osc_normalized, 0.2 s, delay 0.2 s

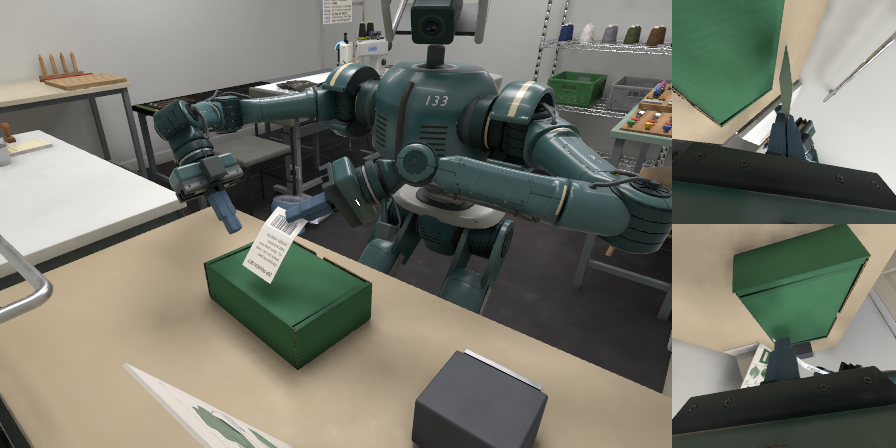R 543 -81 150, 4 67 -74, -100 8 1, 0. L 498 28 185, 56 -72 -42, 57 -4 82, 0. Base. Camera 930 487 501, -67 -58 -47, -65 76 -1

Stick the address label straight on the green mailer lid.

[0.000, 0.000, 0.000, 0.000, 0.000, 0.000, 1.00, -0.001, -0.002, -0.123, 0.000, 0.000, 0.000, 1.00, 0.000, 0.000, 0.000]
